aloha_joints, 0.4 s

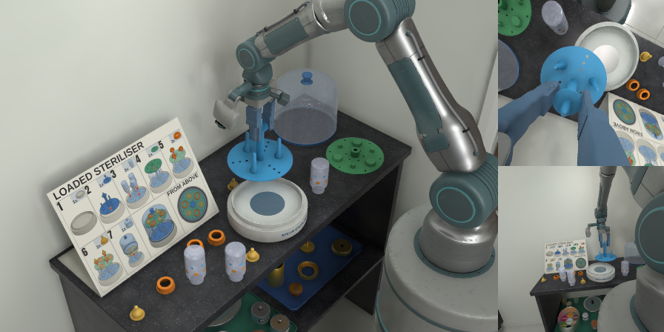R joints 4 34 97 0 48 -4, 602 -41 1022, 1 0 -100, -1 100 0, 37. Torso joints 246. Base. Camera -221 1066 2101, 46 -60 -65, -80 -60 -1
[0.071, 0.586, 1.701, -0.003, 0.838, -0.077, 0.41, 0.246, 0.000, 0.000, 0.000]

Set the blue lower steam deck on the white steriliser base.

[-0.045, 0.481, 1.934, -0.007, 0.722, -0.042, 0.35, 0.246, 0.000, 0.000, 0.000]
